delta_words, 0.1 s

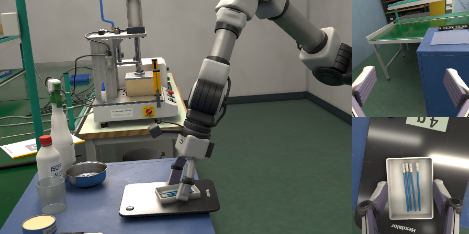R -21 419 952, -35 93 -10, -27 0 96, 65. L 453 272 516, -92 9 -39, -37 22 90, 96. Camera 454, -2 25 97, 100 6 0

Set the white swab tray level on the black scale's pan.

R down 1 open 30 L right 0
